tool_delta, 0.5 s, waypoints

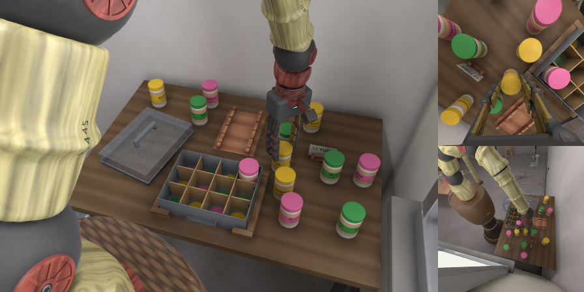R 135 681 638, 0 100 0, -89 0 -45, 47. Base. Camera 766, -3 72 69, 100 4 0

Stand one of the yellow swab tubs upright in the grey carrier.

R495530412500500500498 B500500500
